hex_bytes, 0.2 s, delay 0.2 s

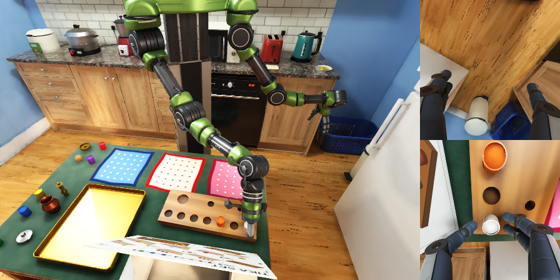R 130 685 369, 2 100 2, 7 -3 100, 44, tips 0 -31 145, 12 30 147, -12 30 147. L 691 762 1092, 0 100 0, -32 0 95, 126, tips 0 75 145, 12 -74 147, -12 -74 147. Base. Camera 1534, 0 63 78, 100 0 0

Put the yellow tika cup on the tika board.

81381575280080080096B800800800800800800800800800800800800800800800000800800800800800800800800800800800800
